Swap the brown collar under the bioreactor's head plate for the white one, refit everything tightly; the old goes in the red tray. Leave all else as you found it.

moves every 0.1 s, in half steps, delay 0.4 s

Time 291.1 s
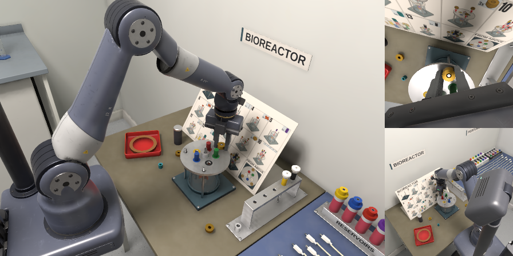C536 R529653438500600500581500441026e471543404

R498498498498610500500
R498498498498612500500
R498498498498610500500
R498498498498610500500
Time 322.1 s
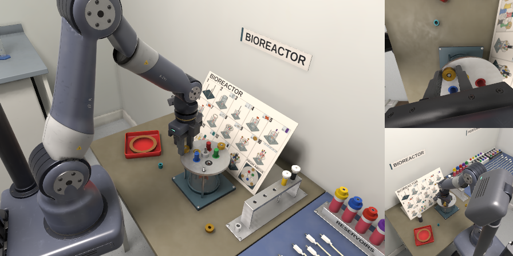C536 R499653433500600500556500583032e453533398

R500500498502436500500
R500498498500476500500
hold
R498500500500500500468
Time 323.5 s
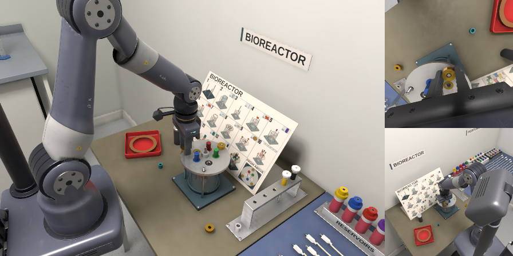C536 R499653433500600500460500592026e453533398

R500498498498610500500
R500498498498610500500
R500498498498610500500
R500498498498610500500
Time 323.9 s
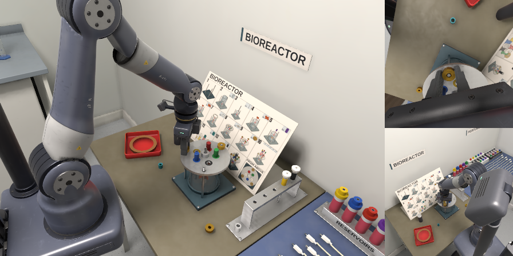C536 R499653433500600500533500595026e453533398

R498498498498608500500
R498498498498608500500
R498498498498610500500
R498498498498610500500
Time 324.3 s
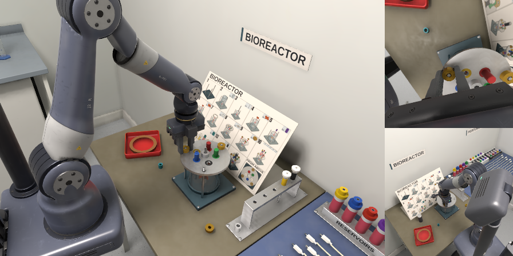C536 R499653433500600501595499530026e453533398

R498498498500610500500
R498498498500610500500
R498498498500610500500
R498498498498610500500
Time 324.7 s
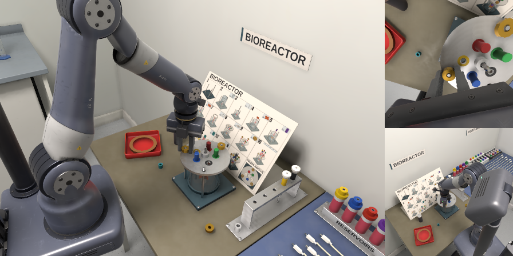C536 R499653433500600500592500461026e453533398

R498498498498610500500
R498498498498608500500
R498498498498612500500
R498498498498612500500
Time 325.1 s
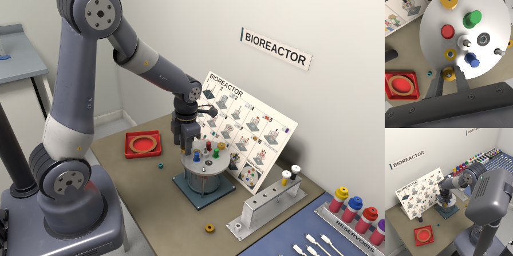C536 R499653433500600500524500403026e453533398

R498498498498602500510
R498498498498564500506
R498498498500524502500
hold
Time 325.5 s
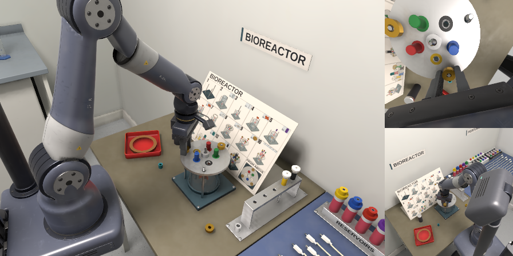C536 R499653433500600501454501411026e453533398

R500498498
hold
hold
hold
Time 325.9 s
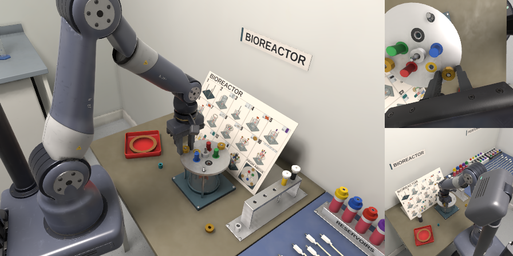C536 R498653433500600500417500444032e453533398

R500500498500454500500
R500500498500408500500
R500500500500392500500
R500498500500392500500
R500498498502392500500
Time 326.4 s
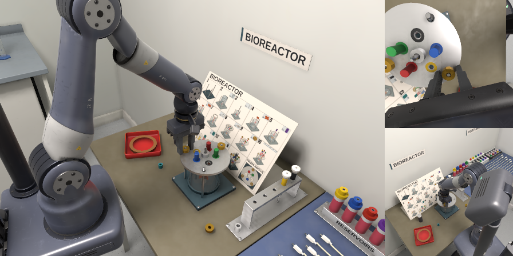C536 R499653433500600501420500440032e453533398

R500500498502390500500
R500500498502390500500
R500500498500390500500
R500498498500390500500
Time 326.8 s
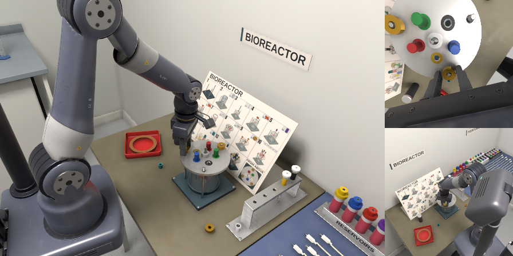C536 R499653433500600500487500401032e453533398

R498498498500390500500
R500498498500392500500
R500500498500392500500
R500500498502390502500
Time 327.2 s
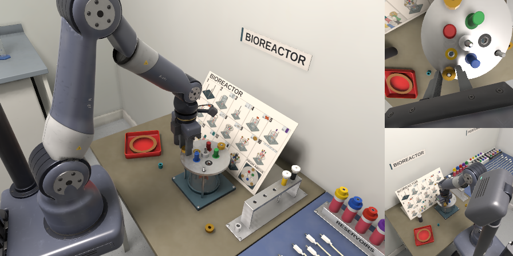C536 R499653433500600500556500417032e453533398

R500500498502392502500
R500498498500390500500
R500498498500390498500
R500498500502390500500
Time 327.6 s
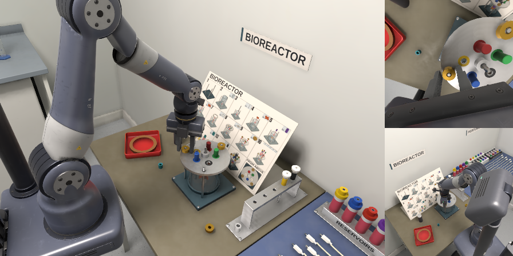C536 R499653433500600500599500485032e452533398

R500500498502392500500
R500500498500390500500
R498500498500392500500
R500498500500390500500
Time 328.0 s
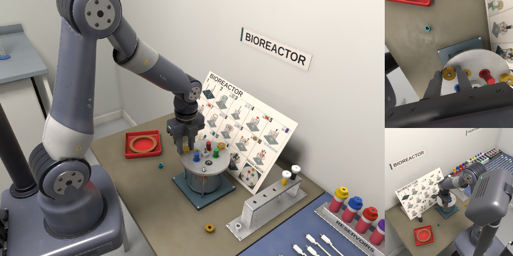C536 R499653433500600500578500562032e452533398

R500498498500398500500
R500500498500436500500
hold
hold
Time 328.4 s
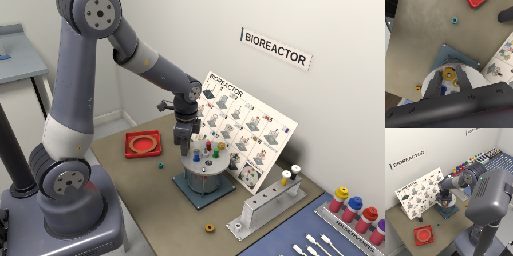C536 R498653433500600500498500600032e453533398

R500498498502500500468
hold
hold
hold
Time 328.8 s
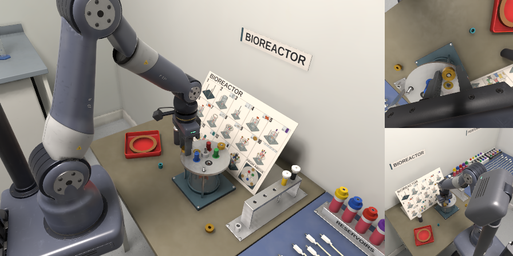C536 R499653433500600500460501592032e453533398

hold
hold
R498500498500546500500
R498500498500592500500
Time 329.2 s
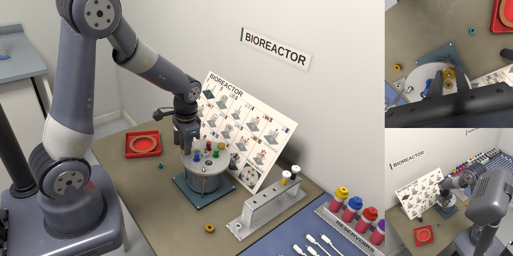C536 R499653433501600500460500592026e452533398

R500500498498610500500
R500498498498610500500
R500498498498610500500
R500498498498608500500
R500498498498608500500
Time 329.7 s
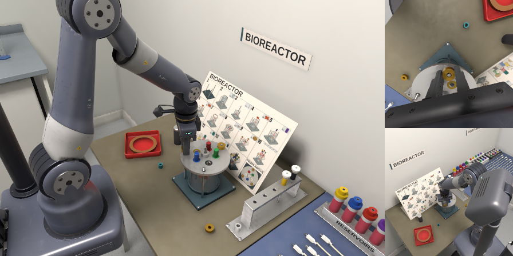C536 R499653433501600500493500600025e452533398

R498498498498612500500
R498498498498612500500
R498498498498612502500
R498498498500612502500
